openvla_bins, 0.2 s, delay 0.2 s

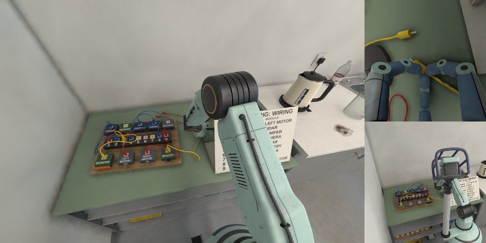R 139 70 891, 39 26 89, -56 83 0, 10, tips 0 -15 132, 10 5 133, -11 5 133. Base. Camera 1554, 0 -68 -73

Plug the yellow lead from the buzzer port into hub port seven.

128 128 128 128 128 128 0 128 131 126 124 126 126 131 126 126 128 128 128
